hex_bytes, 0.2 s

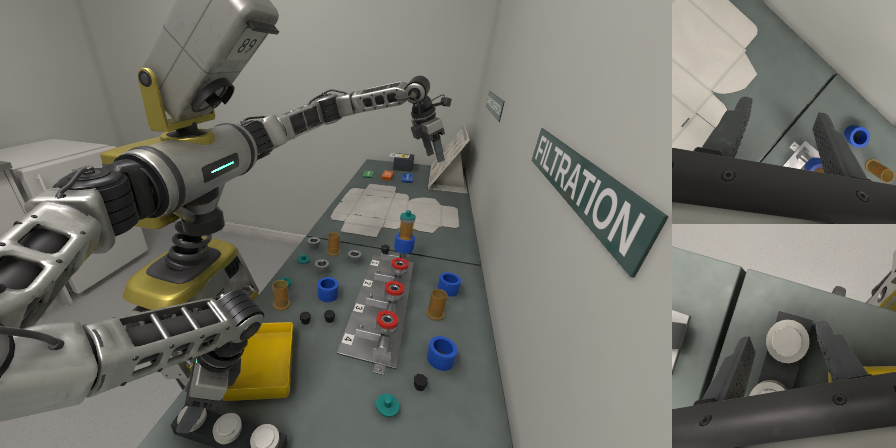R -244 526 333, -48 87 -11, -22 0 98, 60. L 315 264 982, 41 91 9, 20 0 -98, 60. Base. Camera 594, 1 46 89, 100 -1 0

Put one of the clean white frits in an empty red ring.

7A7805897800800800739800800800800800800737800800800
